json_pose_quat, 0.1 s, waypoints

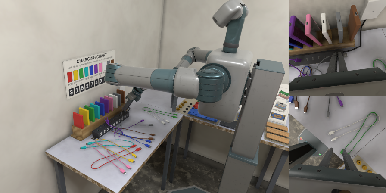R 362 -226 100, 0 0 -100, 58 -82 1, 42. L 658 -61 76, 50 0 -86, 0 -100 0, 7. Base. Camera -51 961 733, 44 -80 -41, -86 -50 6
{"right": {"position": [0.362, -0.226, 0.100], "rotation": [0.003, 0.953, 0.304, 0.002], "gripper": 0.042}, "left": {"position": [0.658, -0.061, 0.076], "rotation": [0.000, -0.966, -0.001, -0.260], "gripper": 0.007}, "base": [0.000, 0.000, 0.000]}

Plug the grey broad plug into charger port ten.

{"left": {"position": [0.657, -0.061, 0.072], "rotation": [-0.006, -0.967, 0.000, -0.256], "gripper": 0.000}, "base": [0.000, 0.000, -0.001]}
